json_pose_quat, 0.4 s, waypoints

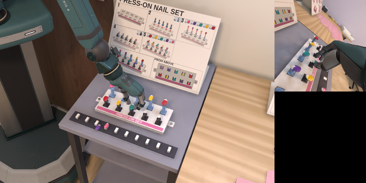R 508 326 58, -2 4 -100, 86 51 0, 17, tips 15 31 124, 24 63 125, 7 63 125. Base. Camera 1100 -26 828, -59 37 -72, 51 86 2
{"arm": {"position": [0.508, 0.326, 0.058], "rotation": [0.018, -0.492, -0.870, -0.010], "gripper": 0.017, "thumb": [0.015, 0.031, 0.124], "index": [0.024, 0.063, 0.125], "middle": [0.007, 0.063, 0.125]}, "base": [0.000, 0.000, 0.000]}

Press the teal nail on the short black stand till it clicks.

{"arm": {"position": [0.517, 0.331, 0.058], "rotation": [0.007, -0.477, -0.879, -0.002]}}
